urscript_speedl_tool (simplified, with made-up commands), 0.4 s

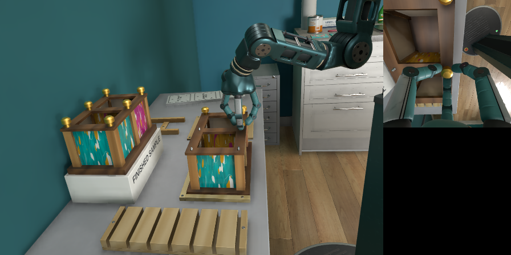R 102 368 835, 1 100 0, 75 -1 -67, 24, tips 0 -21 151, 17 10 151, -17 10 151. Base. Camera 525, -4 40 91, 99 11 0

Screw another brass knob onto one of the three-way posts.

speedl(in_tool([0.000, 0.001, -0.001, 0.00, -0.01, -0.56]), a=5)
rq_move(249)
set_thumb([0.000, 0.053, -0.027])
set_index([-0.066, -0.038, -0.042])
set_middle([0.069, -0.039, -0.045])
set_base([0.000, 0.000, 0.000])
